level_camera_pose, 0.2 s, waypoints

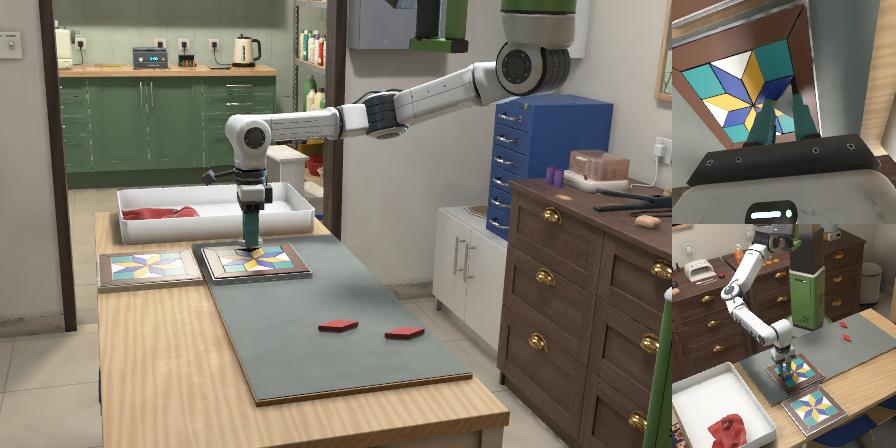R -172 506 1599, 0 100 0, -22 0 98, 27. Base. Camera 565, 1 28 96, 100 -2 0
R457627650500600500478500598027 B500500500

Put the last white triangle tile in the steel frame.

R456628651500600500472500596023
